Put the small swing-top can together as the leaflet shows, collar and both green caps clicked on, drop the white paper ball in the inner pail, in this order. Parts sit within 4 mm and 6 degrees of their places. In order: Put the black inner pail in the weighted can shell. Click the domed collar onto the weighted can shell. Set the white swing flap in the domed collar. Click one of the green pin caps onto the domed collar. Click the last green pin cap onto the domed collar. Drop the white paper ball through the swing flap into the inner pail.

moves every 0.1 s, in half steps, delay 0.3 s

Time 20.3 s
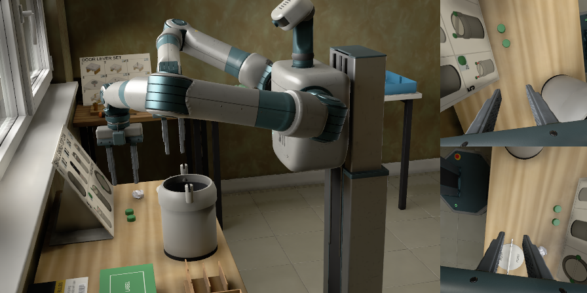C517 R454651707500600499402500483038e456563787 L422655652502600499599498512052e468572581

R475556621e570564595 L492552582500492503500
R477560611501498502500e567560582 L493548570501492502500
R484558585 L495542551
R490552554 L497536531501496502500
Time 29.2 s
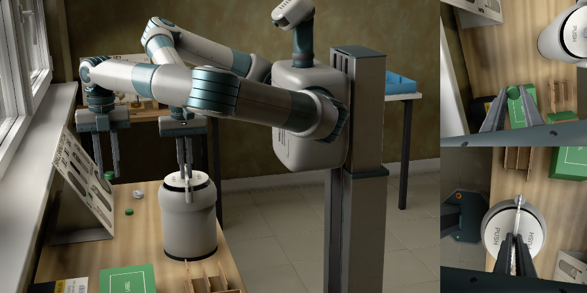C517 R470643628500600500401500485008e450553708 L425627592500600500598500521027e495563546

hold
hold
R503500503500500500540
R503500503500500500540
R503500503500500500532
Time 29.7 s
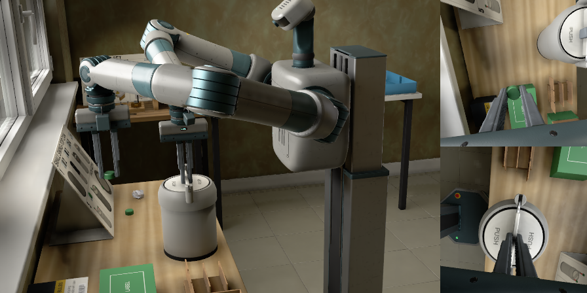C517 R470646629500600500401500485008e450555708 L425627593500600500598500521027e495563546

hold
R501484502
R500458503e509478505
R495424509
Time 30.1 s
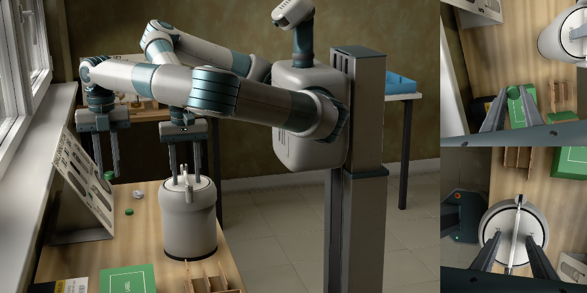C517 R470647629500600500401500485051e449556708 L424627592500600500598500521027e495563546

R485396523
R467398545
R443424570
R427468591 L509498505
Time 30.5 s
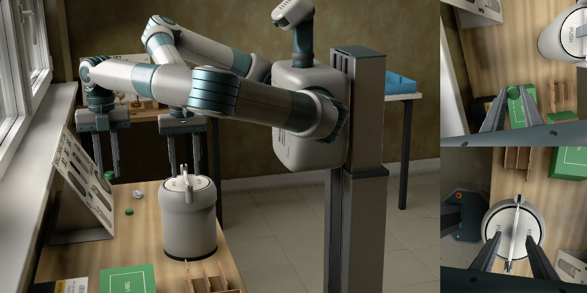C517 R469639629500600500401500484051e451552709 L425627592500600500598500521027e495563546

R417506601 L523498509
R416534602e473534600 L541496516
R417548601 L560494520500502500500
R420554601 L576494523
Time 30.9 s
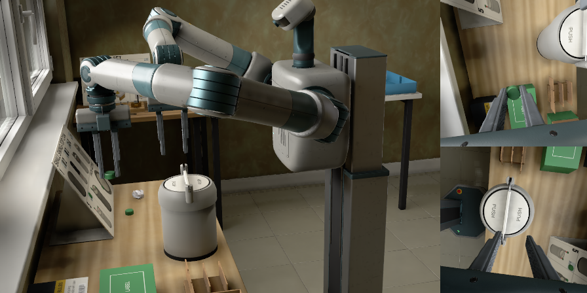C517 R460628640500600499401500485051e450547722 L425627593500600500598500521027e495563546

R420554601 L586494526e535490477
R420556601501498502500 L588496529502502499500e535490477
R417556601 L589494530e535488479
R419556600 L591494529500504497500
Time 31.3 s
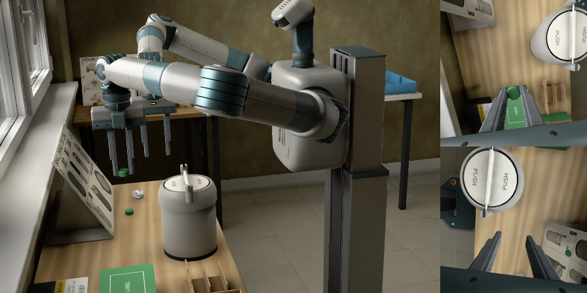C517 R446636657501600500401501485051e446553739 L435626596499600500598501520027e500562542

R417558598 L594494529
R421562596 L592496528
R424570593e500552567 L591496529500502500500
R432580584e499554552 L585494529
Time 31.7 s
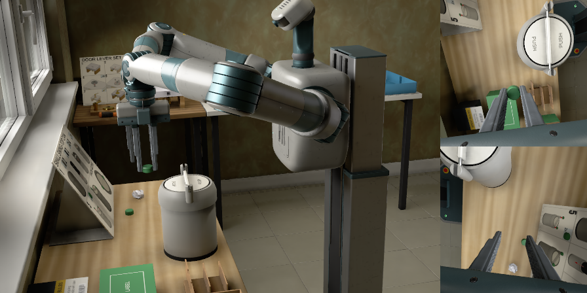C517 R431646674501600500401500484051e444562755 L450626600500600500598500518027e507560538

R443594572e496558539 L578494526502504499500
R459594551 L567496523
R474584531 L552498517500502497500
R489560514 L536498509
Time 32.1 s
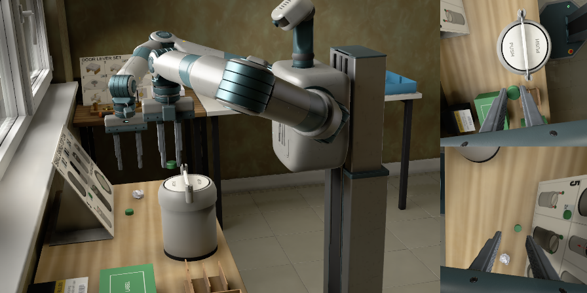C517 R419658689501600500401501484051e444571768 L465625605499600500599501517027e512559535

hold
L510498502
hold
R503498500
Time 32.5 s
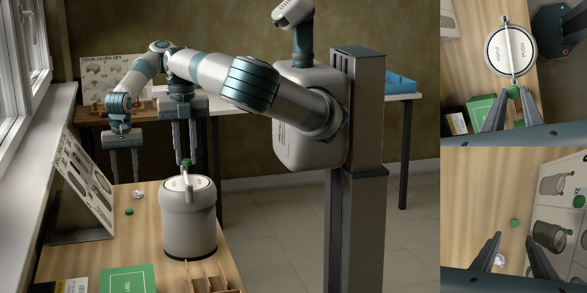C517 R414672695501600500401501484051e443580771 L473625607500600500599500516027e515558534

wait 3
R502498499
hold
R503498497
hold
R503498500
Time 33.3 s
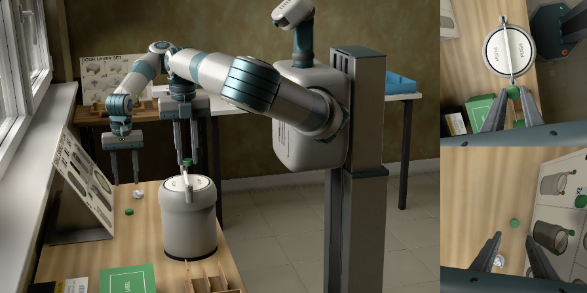C517 R414673695500600500401500484051e443581771 L473625608500600500599500516027e515558534

hold
hold
R502514499 L501520504e491506502
R502534493 L502542509e486514501
R504558489 L502562509e480522501
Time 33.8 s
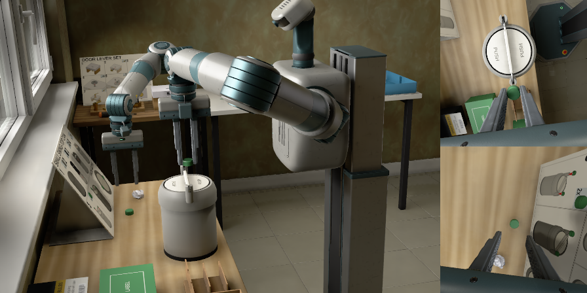C517 R414673694500600500401500484051e443581771 L473625608500600500599500516027e515558534

R503572487 L501564504
R504580492 L501554502
R502576493 L503544500
R503566497 L503532503
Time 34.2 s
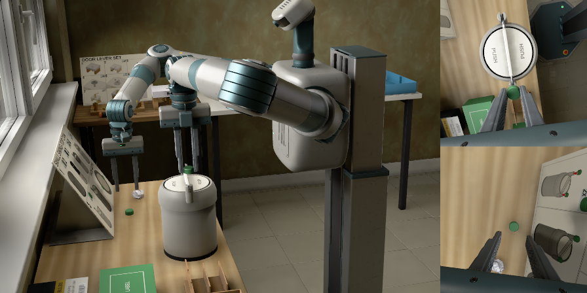C517 R414679693500600500401500484051e442583769 L473632609500600500599500516027e513559534

R502554499 L503528503
R503544500 L501524502
R503536500e496520488 L501524502
R503522500 L504518502
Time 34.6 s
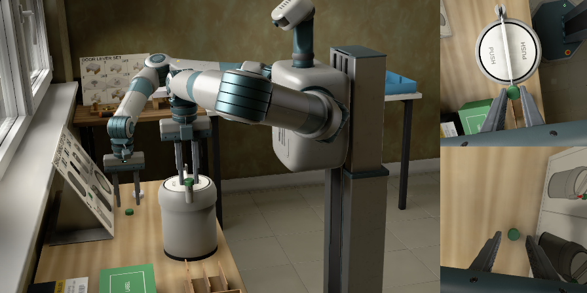C517 R414691692500600500401500484051e440591767 L473640609500600500599500516027e511563533

hold
L504514502
hold
hold
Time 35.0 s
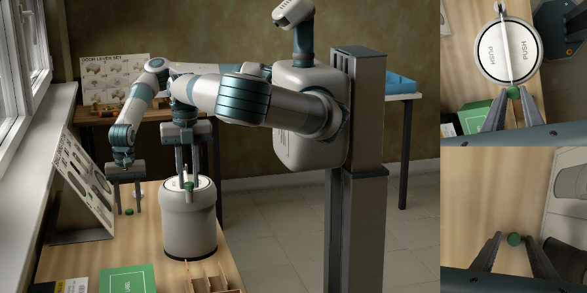C517 R415697692500600500401500484051e439595765 L473642608500600500599500516027e510565533

R501498502500500500460 L504510502
R501498502500500500460 L504504502
R501498502500500500460 L504500502500500500500
R501498502500500500490 L503496500
R501496502500500500490
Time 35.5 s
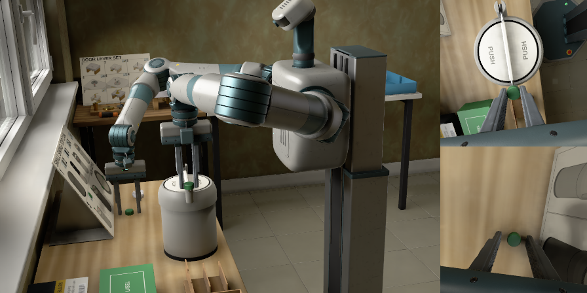C517 R415698692500600500401500484046e439595765 L473642608500600500599500516027e510565533

R503496500500500500490
hold
R503498500
hold
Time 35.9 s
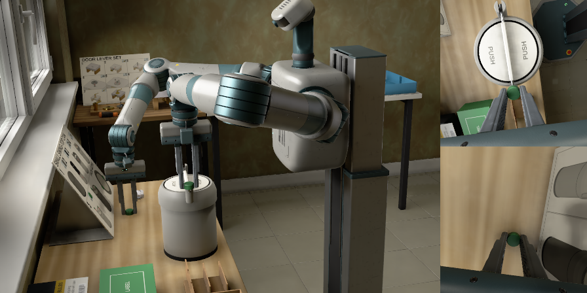C517 R415698692500600500401500484027e439595765 L473642608500600500599500516027e510565533

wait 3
L503496503500500500525
hold
L501496502
hold
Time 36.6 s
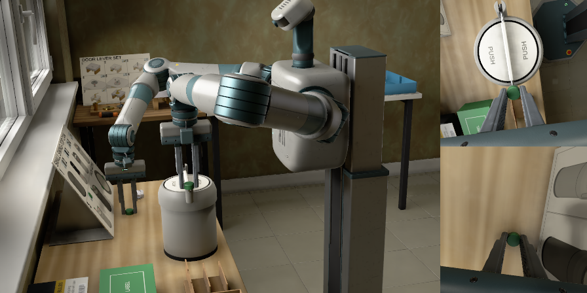C517 R415697692500600500401500484027e439595765 L473642608500600500599500516027e510565533

R500484500 L502492499
R502458499 L503478500
R504422499 L505460493e514482499
R512392496 L506446485e526476494
